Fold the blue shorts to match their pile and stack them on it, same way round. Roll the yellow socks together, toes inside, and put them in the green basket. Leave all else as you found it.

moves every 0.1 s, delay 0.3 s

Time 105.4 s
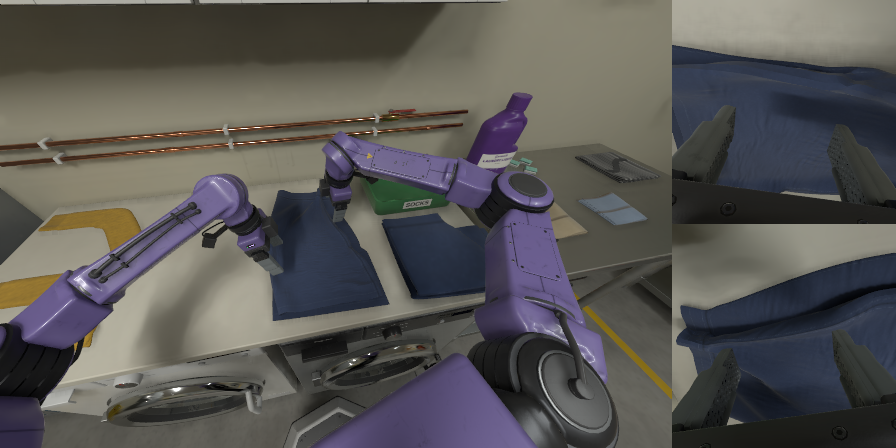C546 R499614375492597522524524406080e580566328 L461618338527596504483501599080e399579268 E474546

R510512466487504496500 L490506526500500504500
R507510474491503497500 L492505520500500503500
R504506484494502498500 L495503511
hold
L500500501
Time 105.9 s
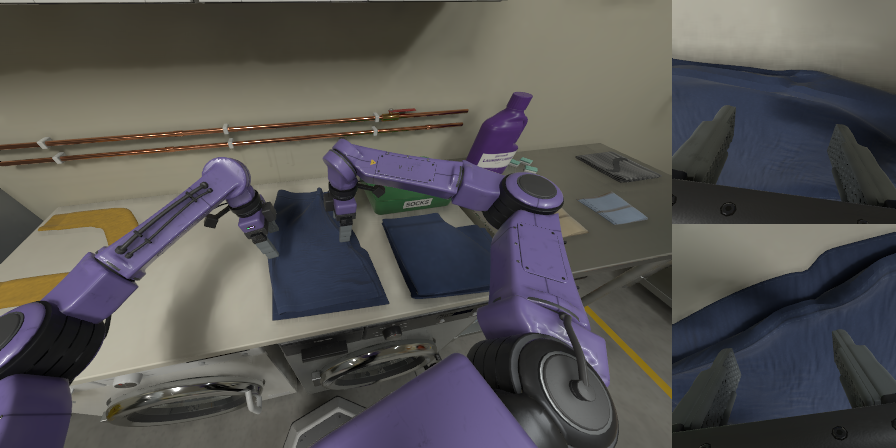C546 R504618359499600502518503402080e582566327 L457618349521598503483500599080e407577273 E474546

hold
hold
R499502500 L500503500
R498505499 L500506500
R497509499 L501510500
R497512498 L501512501
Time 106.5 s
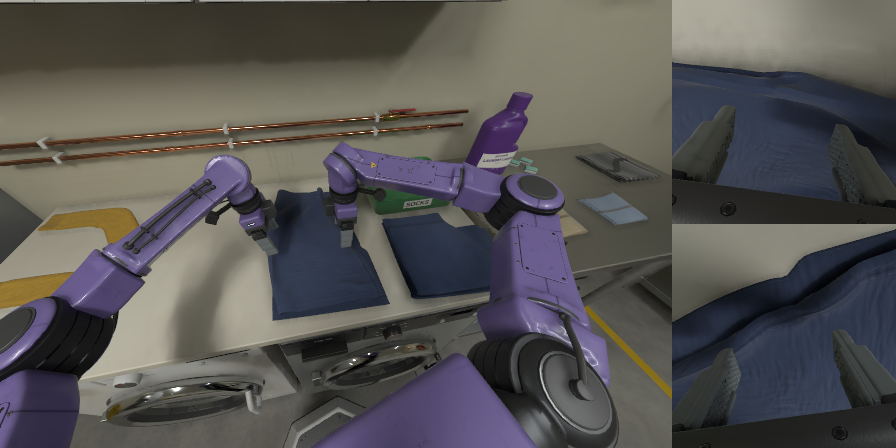C546 R504619357500600500517500401080e582566327 L456619351521598504483500599080e409577274 E474546

R496514498 L501514501
R497515498 L501515501
R499514499 L501514501
R503513500 L501513501
R507511501 L501511501
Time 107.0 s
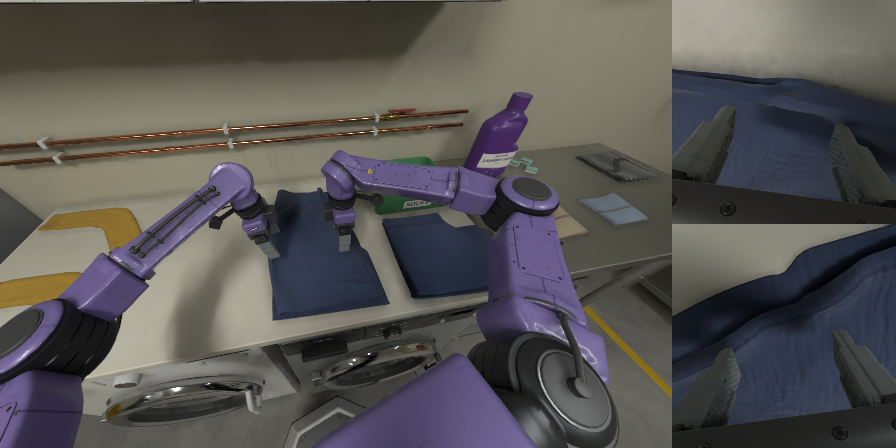C546 R503624356500600500517500401080e581568327 L457624351521598504483500599080e409579274 E474546

R510510502 L501510500e501508500
R510510502 L501510500e502508501
R509511501 L500511500e501508500
R506510501 L500509500e501505501
R504509501 L500508500
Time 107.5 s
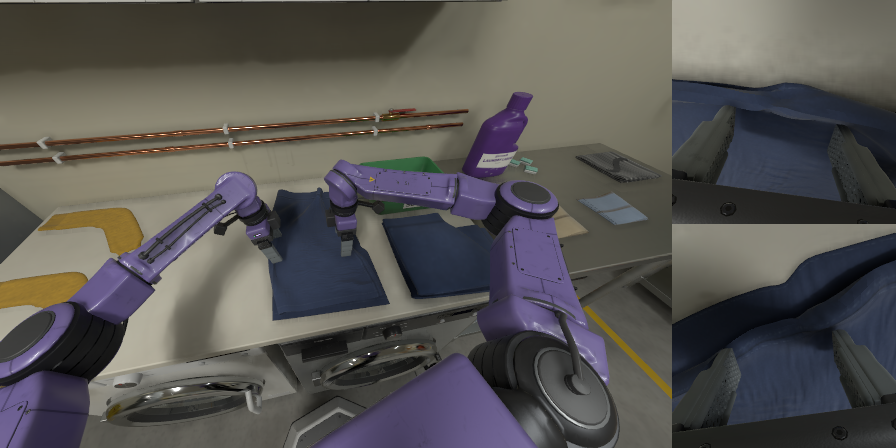C546 R505629356500600500517500401080e583570327 L457629351521598504483500599080e409581274 E474546

hold
hold
hold
hold
R501503500500500500497 L500502500499500500497
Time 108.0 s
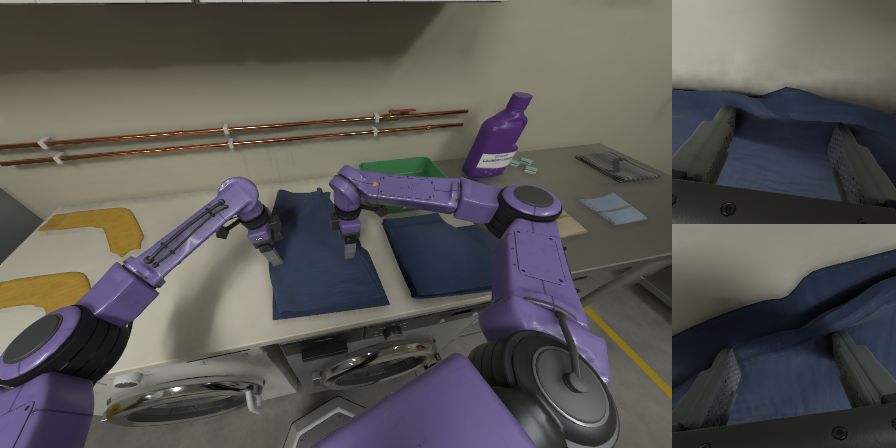C546 R507632357500600500517500401080e585572326 L457632352521598504483500599080e409583274 E474546

R501503500500500500496
R500503501500500500497 L500502500500499500497
R500503501
R500503501500500500497 L500502501500500500497
hold
R500503501500499500497 L500502501499500500497
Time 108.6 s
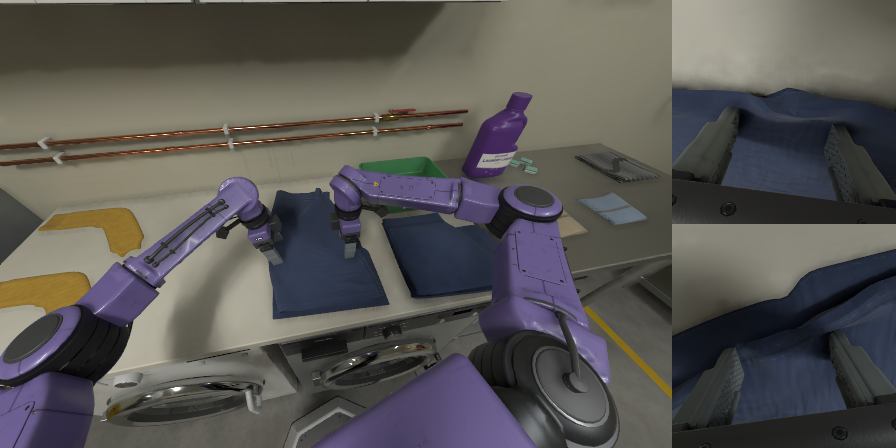C546 R507632357500600500517500401074e585572326 L457632351520598504482499598074e409583274 E474546

hold
R500503501500500500497 L500502501500500500497
hold
R500503501500500500497 L500502501500500500497
hold
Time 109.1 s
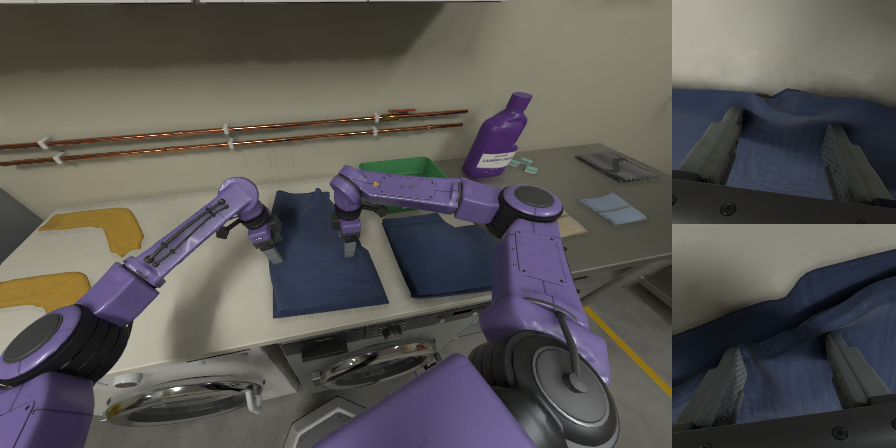C546 R507632357499600500517500401066e585572326 L457632351520598504483500598066e410583274 E474546

R500503501500500499497 L500502500499500500497
hold
R500503501500500500497 L500502500500500500497
hold
R500503500500500500497 L500502501500500500497
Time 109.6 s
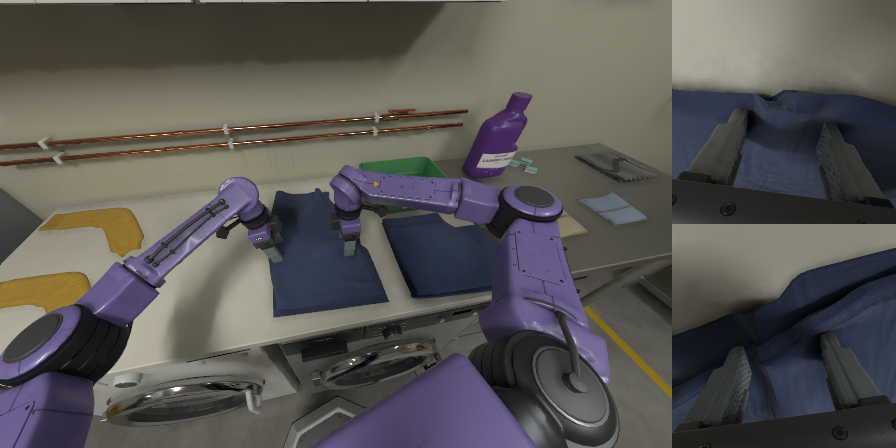C546 R507632357500600500517500401061e585572326 L457632351520598504483500599060e410583274 E474546

hold
R500503501500500499497 L500502501499500500497
hold
R500503501500500500497 L500502500500500500497
hold
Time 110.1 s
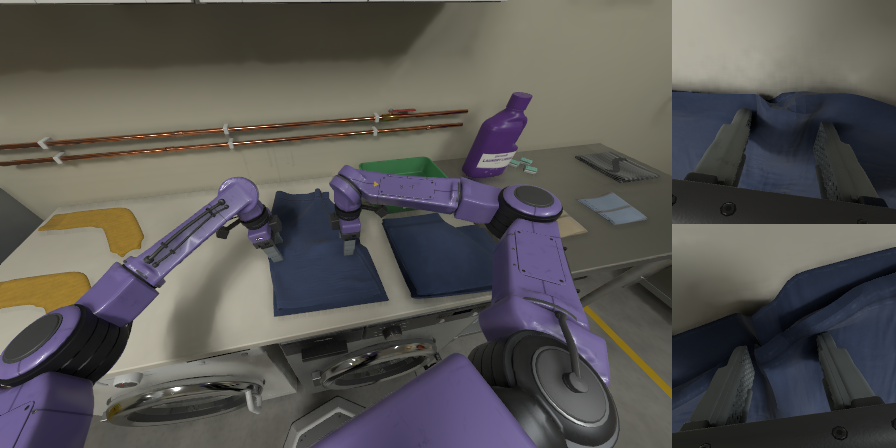C546 R507632357500600500517500401052e585572326 L457632351520598504483500599052e409583274 E474546

R501503500500500500497 L500502501500500500497
hold
R500503501500500500497 L500502501499500500497
R500503501
R500503501500500500497 L500502500500500500497
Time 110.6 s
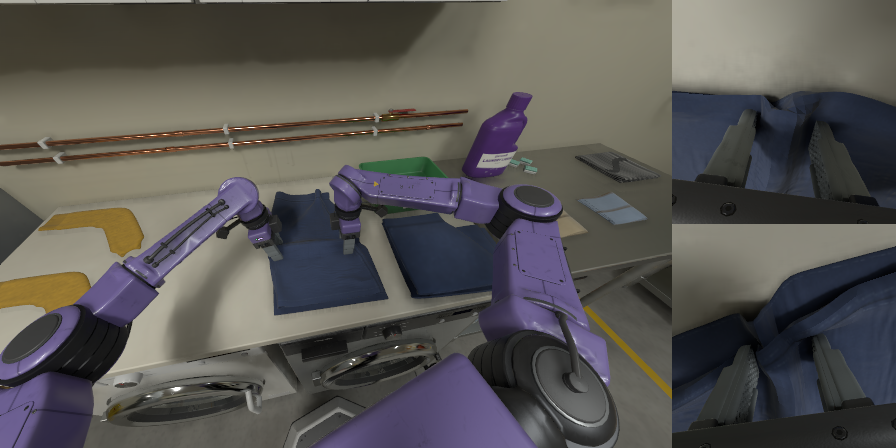C546 R507632357500600500517500401047e585572326 L457632351520598504483500599046e409583274 E474546

hold
R500503500500500500497 L499502501500499500497
hold
R500503501500500500497 L500502501499500500497
hold
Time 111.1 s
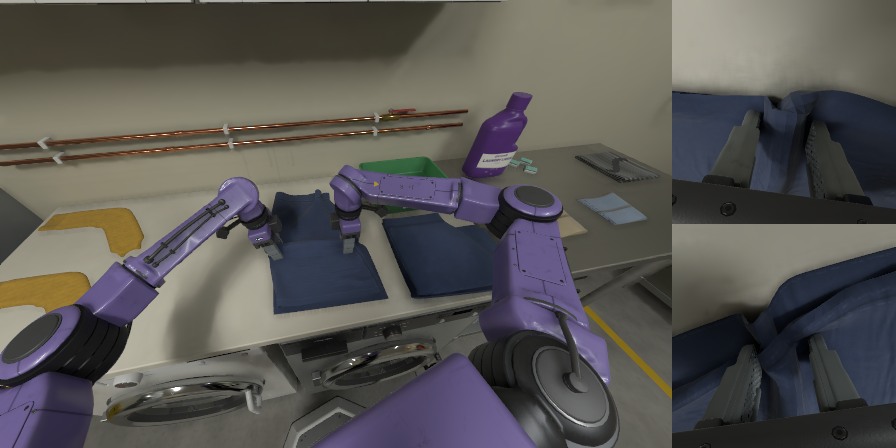C546 R507632357500600500517500401040e585572326 L457632351520598504483499599038e409583274 E474546

R500503501500500499497 L500502500500500500497
hold
R500503501500500500497 L500502500500500500497
hold
R500503500500500500497 L500502501499500500497
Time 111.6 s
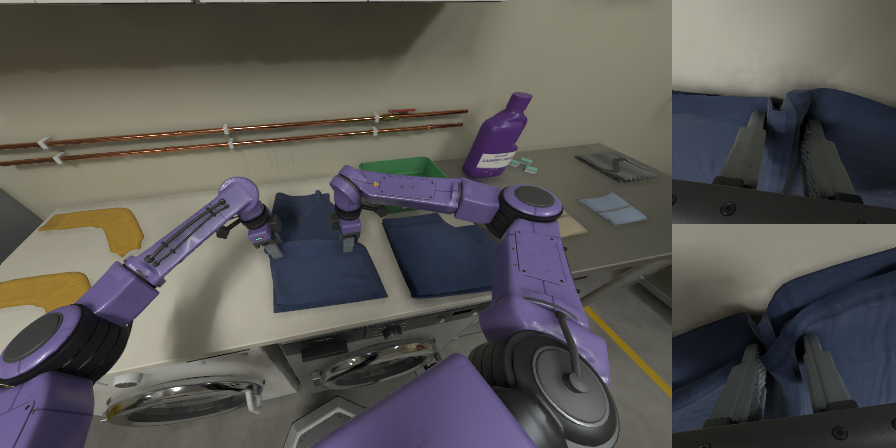C546 R507632357500600500517500401034e585572326 L457632351520598504483500598032e409583274 E474546

hold
R500503500500500500497 L500502501500500500497
hold
R501503501499500500497 L500503500500500500497
hold
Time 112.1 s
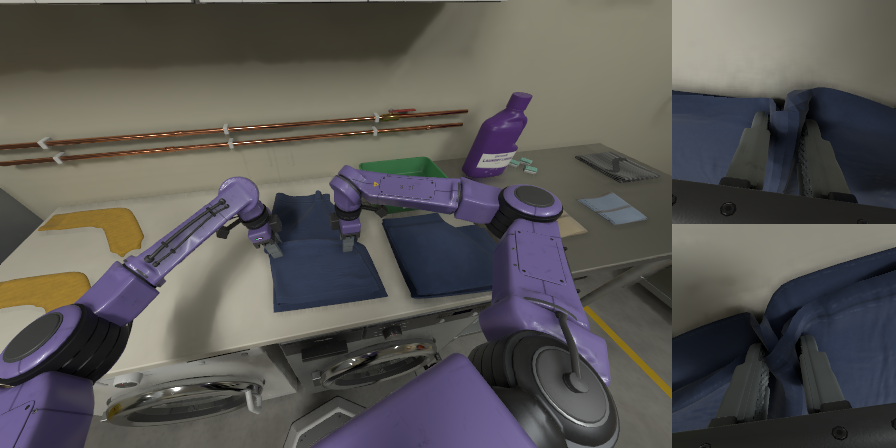C546 R507632357500600501517501401027e585572326 L457632351520598504483500599024e410583274 E474546

R500503501500500499497 L499503501499500500497
hold
R500503501500500500497 L500502501500500500497
hold
R500503501500500500497 L500502501500500500497
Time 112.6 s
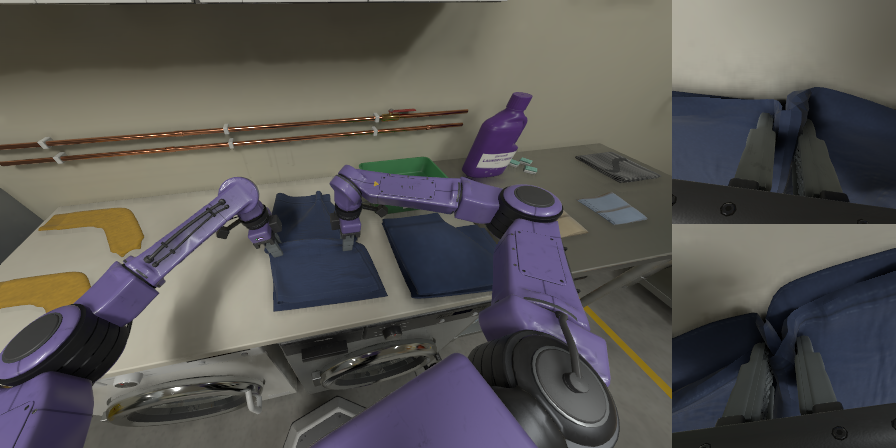C546 R507632357500600500517500401023e585572326 L457632351520598504483500599020e410583274 E474546

hold
R500503500500500499497 L500503501500500500497
hold
L499503500
hold
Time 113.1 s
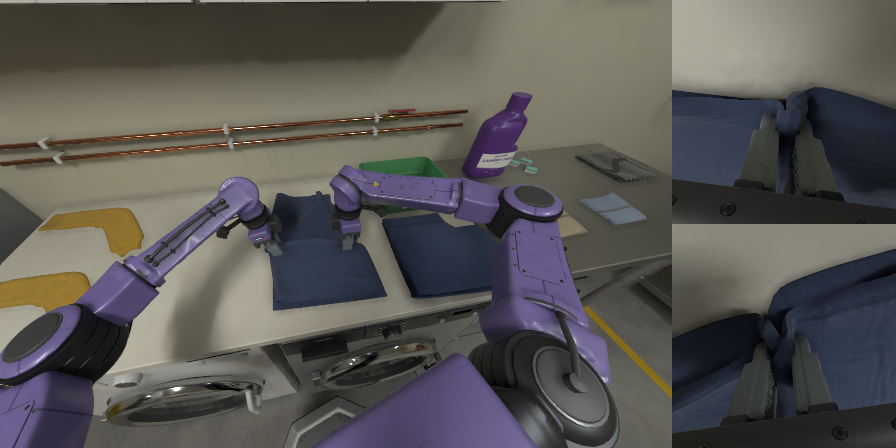C546 R507632357500600501517501401017e585572326 L457632352520598504483500599014e410583274 E474546

hold
R500503500499500500493 L499502501499500500494
hold
R501503500499500500495
hold
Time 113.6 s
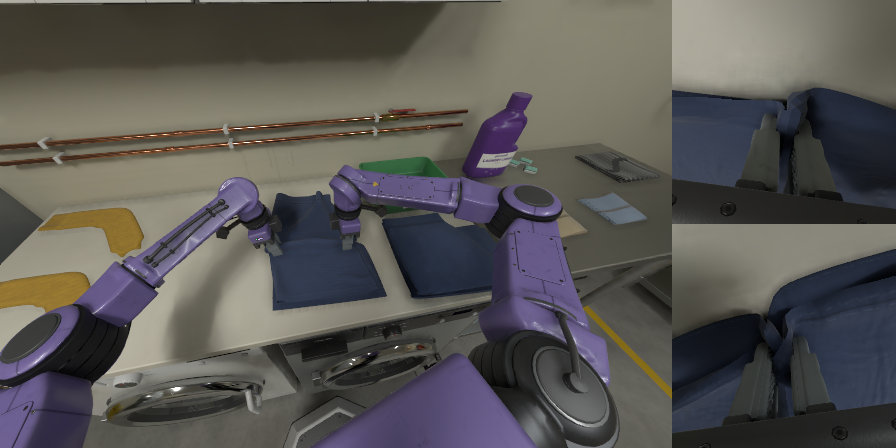C546 R507632357500600501517501401012e585571326 L457632351520598504483500599012e409583274 E474546

R501503500500500500500 L500503500500500500496
hold
R500503500500500500497
R500504501500500500497
R500504501499500499497
hold
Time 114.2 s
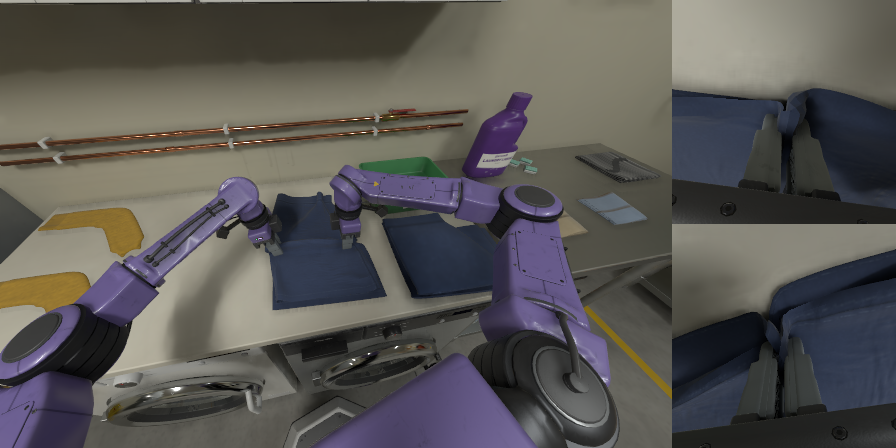C546 R507632357499600501517501401008e585572326 L457632351521598504483500599012e409583274 E474546

L499503501
R501503500500500500500 L499502501
R501499500 L499498501
R501494501 L499493501
R500486501499500500497 L500486501e501495501
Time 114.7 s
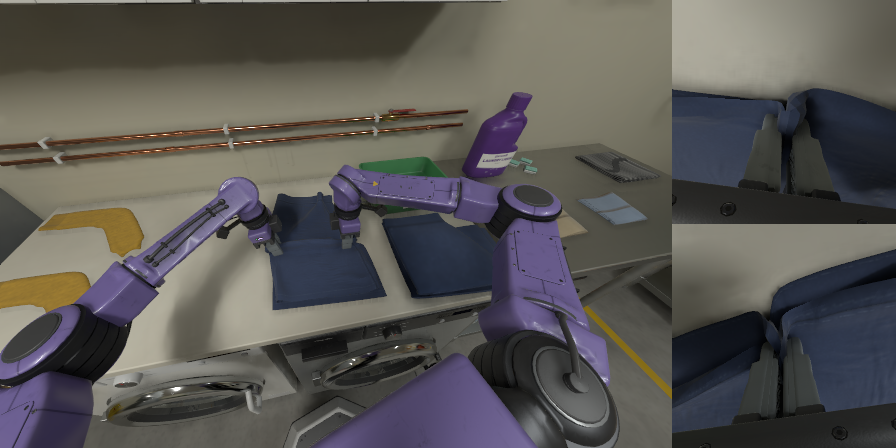C546 R507632357500600500517500401008e585571326 L457632352521598504483500599012e409583274 E474546

R500480500 L500480500e500492500
R500476500502500500500e501494499 L500476500502499501500e499491501
R500474500505500500500 L500474500504499501500
R500474500506500501500 L500475500506500501500
R500475500506500501500 L500475500507500501500
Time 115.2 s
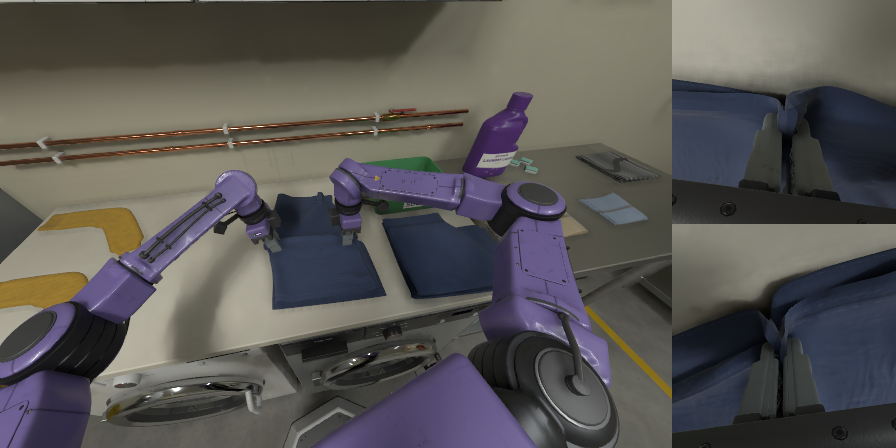C546 R507626357500600500517500401008e585569326 L457626351520598504483499599011e409580274 E474546

R500479501505500501500 L500479500506500501500
R500484500504500500500 L500484500504500501500
R500490501503500500500 L499491501
R500496500 L500496500
L500499500
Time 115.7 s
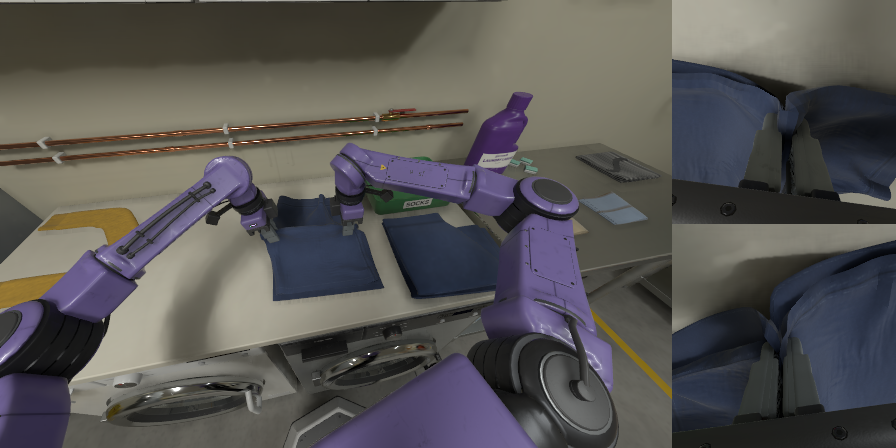C546 R507616357498600509517509402008e587566324 L457615352519597513482490598011e406575273 E474546

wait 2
R500495500501500500500 L500495500502500500500
R500489500503500501500 L500489499503500501500
R500480500505500501500 L500480499505500501500e495496497
R500474499507500501500 L500474498506501501500
R501470499507500501500 L500471498507501501500
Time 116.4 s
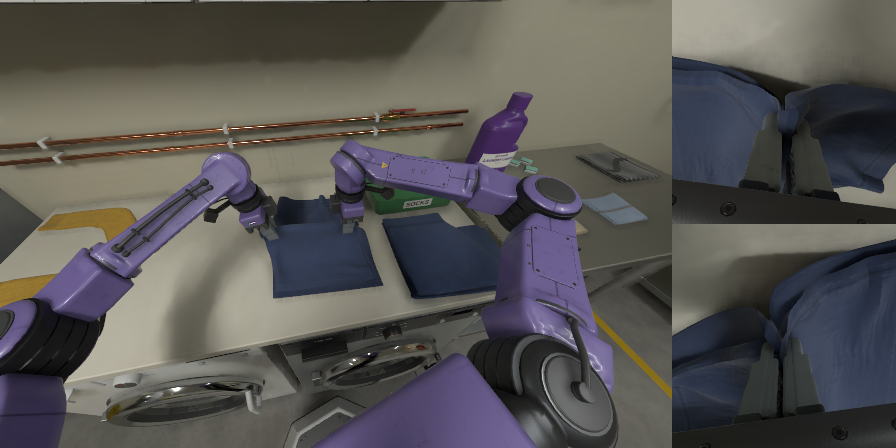C546 R507614357498599511517511402008e587565324 L457614352519597514483489598011e405574272 E474546

R500469499508500501500 L500470498508500501500
R500469500507501502500 L500470498508500501500
R500469500508500502500 L500469498508500501500
R501470500508500502500 L500469498508500502500e494488494
R501470499509500501500 L501470497508500502492e495491495
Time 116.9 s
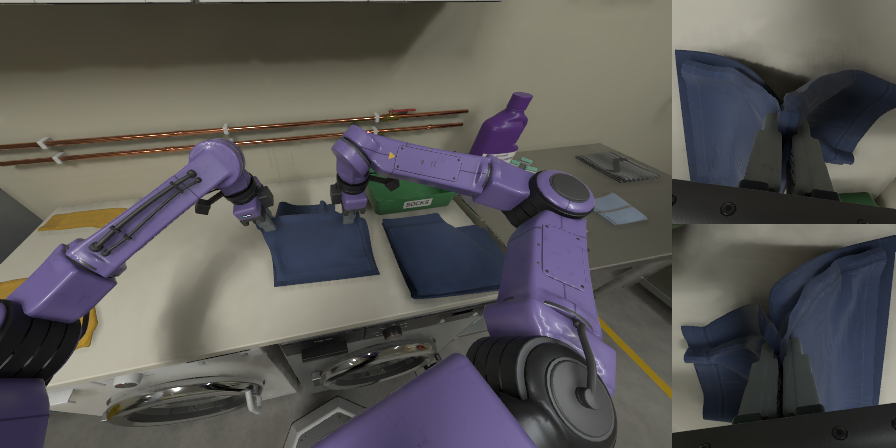C546 R507602357497598521517521404008e589561322 L458602351517596524483479596011e402570270 E474546

R500470499509500501500 L500470497508500502500
R500469499509500501500 L500470497509500502497
R500469499509500501500 L500469497509500502500
R500469499509500502500 L500469497509500501500e496489495
R500469499509500502500 L500469497509500501500e496491495
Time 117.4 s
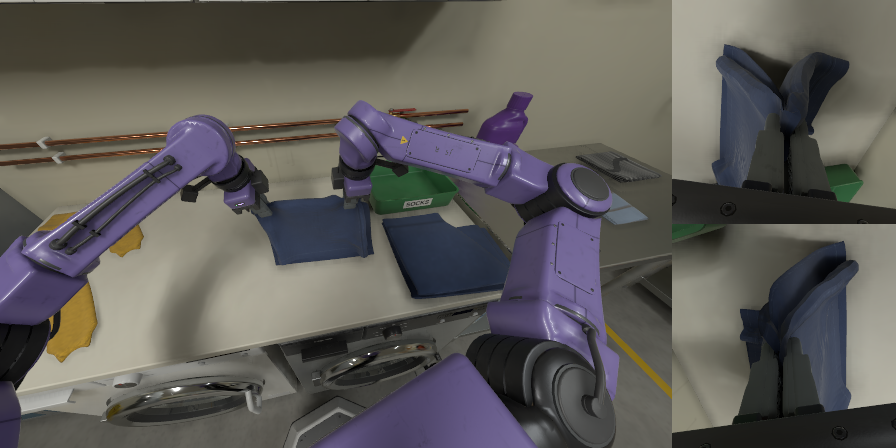C546 R507590357494595532516532407007e590558321 L458590350515593535484468593009e400565268 E474546

R500469499509500502500 L500469498509500501500e497491496
R500469499509500501500 L501469498509500502500e498490496
R501469500509500501500 L500469498509500502500
R501469500510500501500 L500469498509500502500
R500469500510500502500 L500469498510500502500
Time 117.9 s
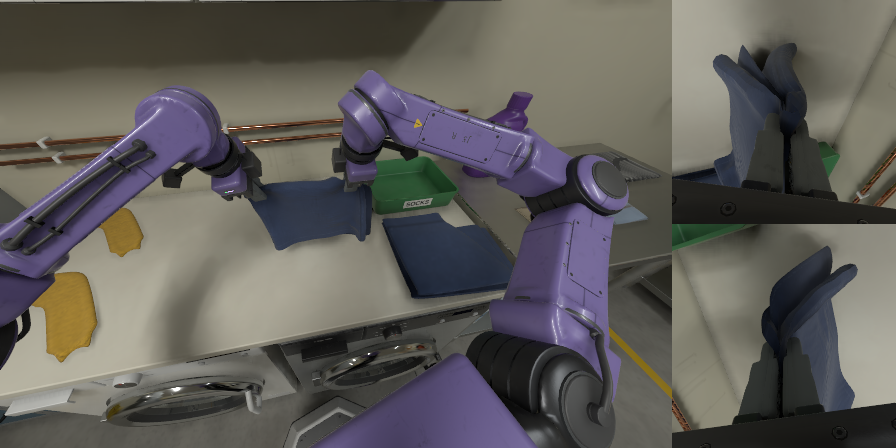C546 R507576357492589544515545412007e590553319 L458576349513587547485455588009e398560266 E474546

R500468500510500502500 L500468498510500502500
R500469499509500502500 L500469498510500502500e499492496
R500474500508501501500 L500474498508500501500
R500480500507501501500 L500480499506500501500
R500489500 L500489499
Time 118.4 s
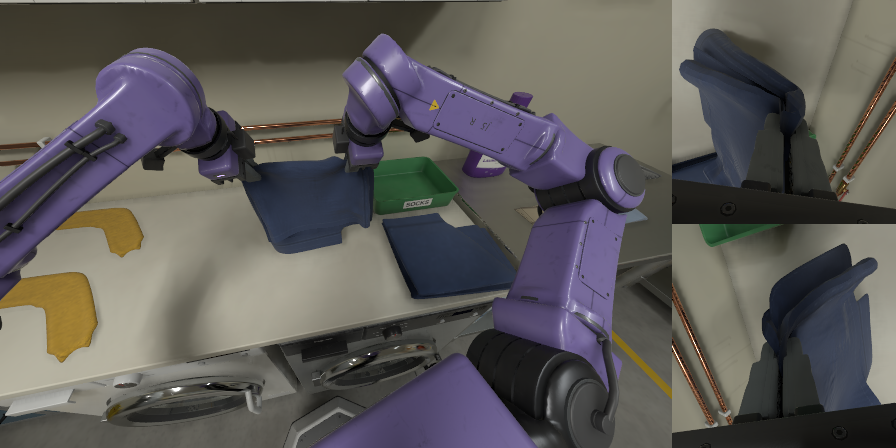C546 R507561357490581558514558420007e590548316 L458561348511579560486441580009e397554263 E474546

hold
hold
hold
hold
hold
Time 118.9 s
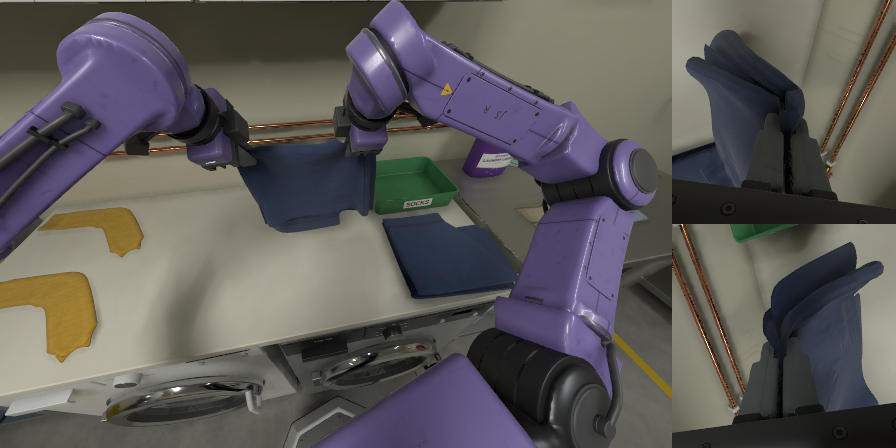C546 R507555357489577563513564424007e590546316 L458555348510575566487436575009e397553262 E474546

L500499500
hold
hold
hold
R500499500
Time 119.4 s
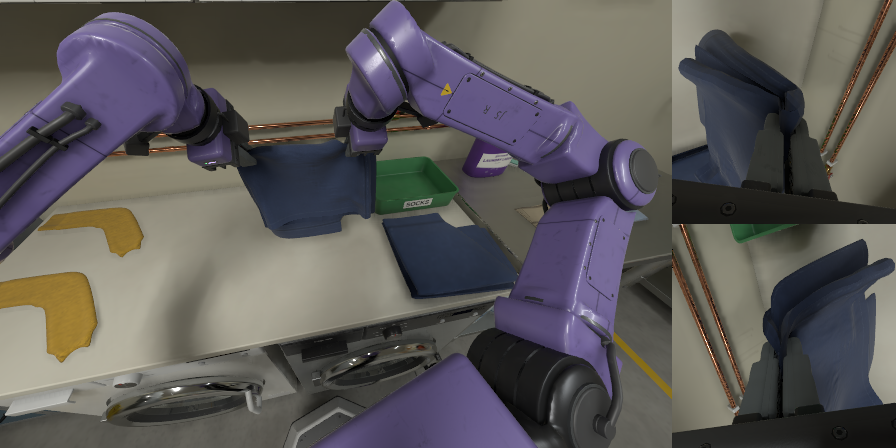C546 R507555357489577563513564424007e590546316 L458555348510575565487436576009e397553262 E474546

hold
hold
hold
hold
hold
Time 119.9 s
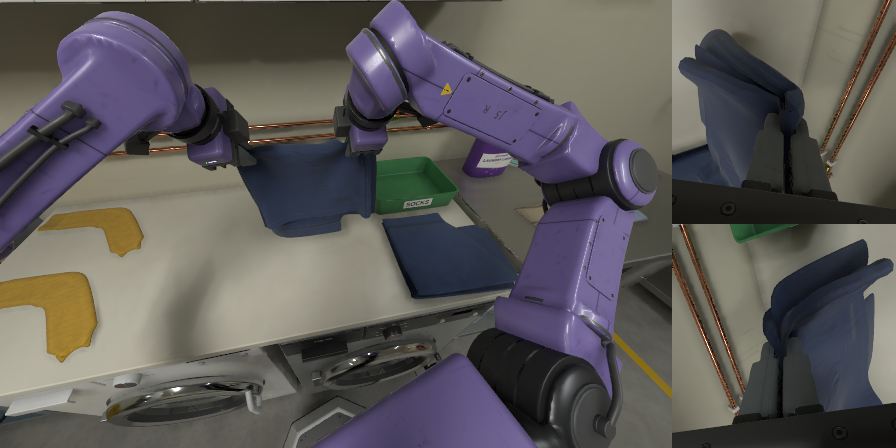C546 R507555357489577563513564424007e590546316 L458555348510575565487436576009e397553262 E474546

hold
hold
hold
hold
hold
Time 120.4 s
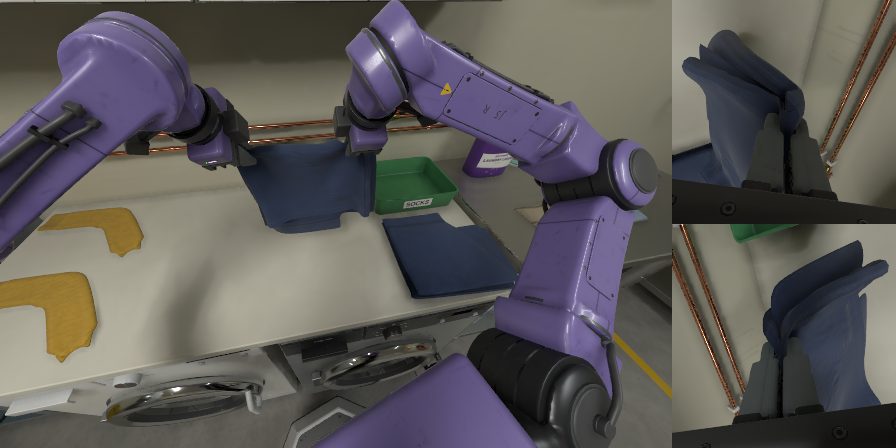C546 R507555357489577563513564424007e590546316 L458555348510575565487436576009e397553262 E474546

hold
hold
hold
hold
hold
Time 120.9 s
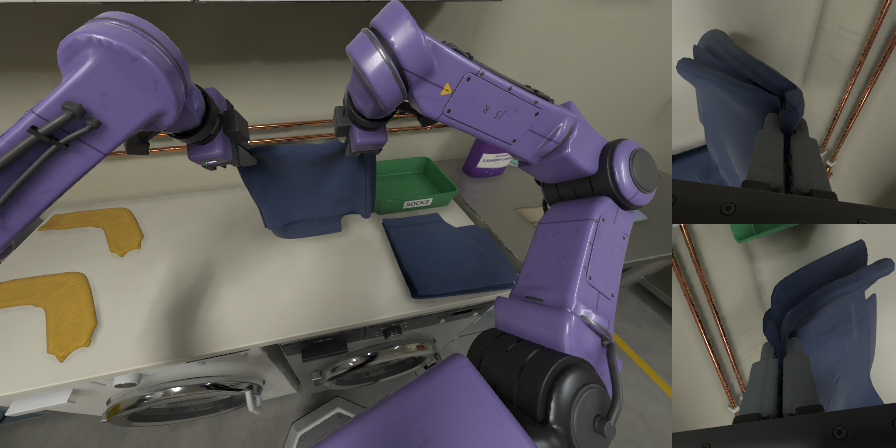C546 R507555357489577563513564424007e590546316 L458555348510575565487436576009e397553262 E474546

hold
hold
hold
B500500494
B500500484
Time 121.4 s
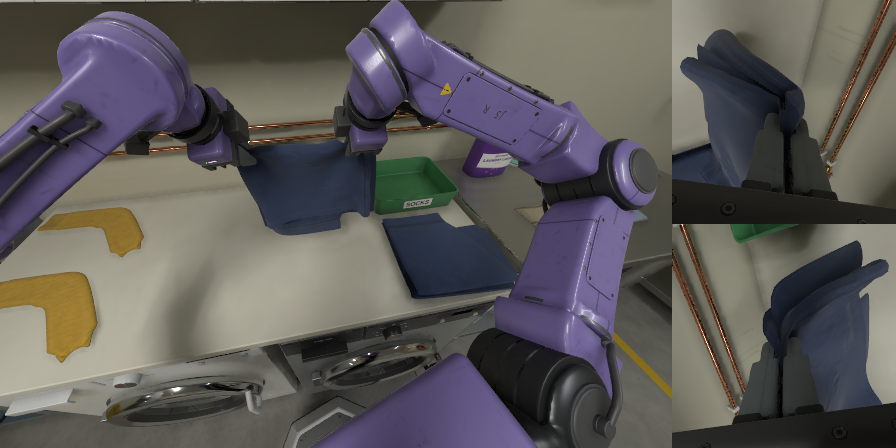C546 R507555357489577563513564424007e590546316 L458555348510575565487436576009e397553262 E474546

B500500471
R503500500 L502500500 B500500459
B500500447
L502500500 B500500437
R502499499 L502499500 B500500430
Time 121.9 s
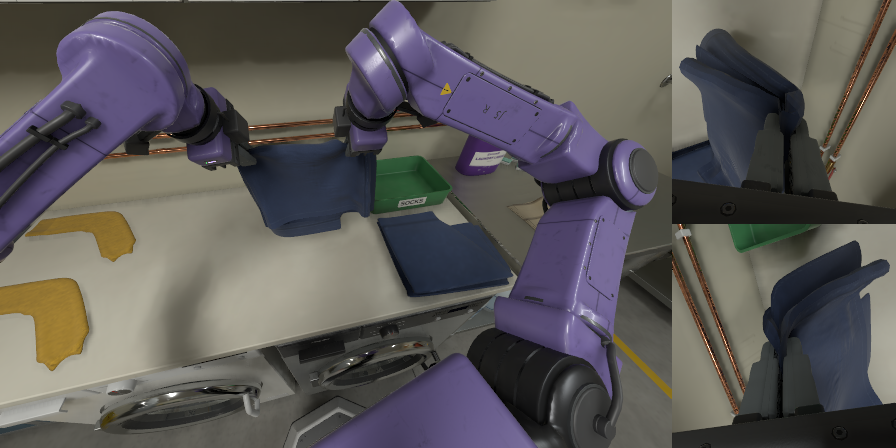C546 R507555357490577563513564424007e592546314 L458555348510575565487436576009e399553264 E474546

B500500424
B500500419
B500500416
R501499500 B500500417
B500500419
